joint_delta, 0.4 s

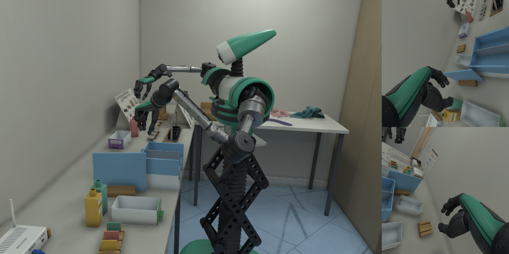R joints 60 105 -54 119 122 -38 -28, 433 -340 367, 29 18 -94, 78 52 35, 25, tips 14 27 124, 23 67 125, 6 67 125, -10 40 66, -21 39 60. L joints 44 49 -15 108 82 -89 -30, 478 228 350, 18 0 -98, -45 89 -8, 32, tips 15 -24 125, 23 -70 125, 7 -70 125, -10 -41 66, -22 -39 59. Torso joints 385. Base. Camera 627 1395 719, -26 -92 -29, -96 26 4

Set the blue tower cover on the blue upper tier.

R500500500500501500499500t500500500i500500500m500500500r500500499l500500500 L606364356377458490362501t500500499r500500500l500500500 B500500500
